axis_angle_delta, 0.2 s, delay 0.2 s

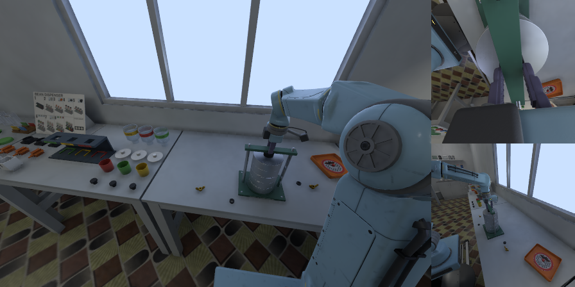R 493 35 236, 0 1 -100, 100 -3 0, 27. Camera 26 195 601, 79 10 -60, 12 -99 0

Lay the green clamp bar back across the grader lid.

position: 0.0 0.0 -0.5; rotation: -0.16 -0.89 0.43 0.1; gripper: 0.0
